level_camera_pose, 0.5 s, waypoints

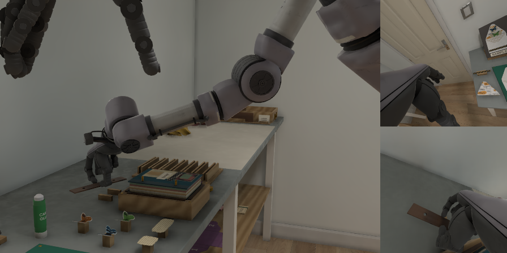R -228 348 1045, -1 100 1, -58 -1 81, 10, tips 15 27 109, 22 61 110, 5 44 64, -12 42 57, -28 40 52. L -95 14 399, 0 100 1, 98 0 21, 96, tips 15 12 123, 26 -105 124, 5 -106 125, -16 -106 122, -40 -102 103. Base. Camera 407, 0 18 98, 100 -1 0
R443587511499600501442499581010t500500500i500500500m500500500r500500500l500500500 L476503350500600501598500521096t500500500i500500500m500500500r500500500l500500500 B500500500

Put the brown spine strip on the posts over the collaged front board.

R451572511500600500463500593000t501508497i499492496m500501499r500500499l500501499
